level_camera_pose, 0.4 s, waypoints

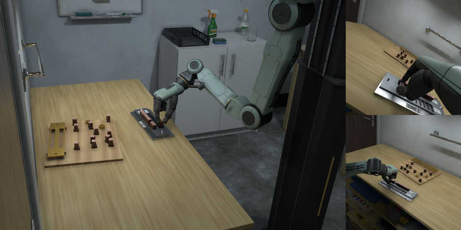R -15 718 1445, -15 97 -20, -91 -21 -37, 2, tips 19 42 149, 21 72 150, 8 54 76, -13 51 67. Base. Camera 774, 2 43 90, 100 -4 0
R496680611485597480409479463002t500500500i500500500m500500500r500500500 B500500500

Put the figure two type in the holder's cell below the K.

R497681611486597480410479463000t501508498i501492498
